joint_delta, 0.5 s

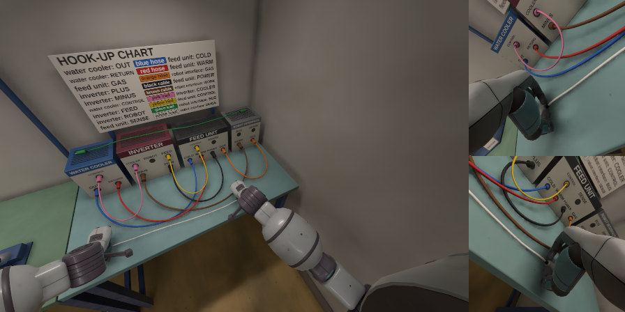R joints 13 24 -28 116 -5 -70 17, 570 -153 2, 16 -26 -95, 96 27 9, 5, tips 24 40 133, 26 76 135, 9 54 92. L joints 35 73 -70 124 2 -74 84, 456 431 2, 0 31 -95, -96 -26 -9, 5, tips 24 -40 133, 26 -76 136, 8 -55 93. Torso joints 553. Base. Camera 130 -17 737, 70 -15 -69, -21 -98 0

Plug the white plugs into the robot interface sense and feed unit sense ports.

R500500500499500502500495t503518491i504481490m500499496 L500500500499499500501495t503482490i504520489m500500496
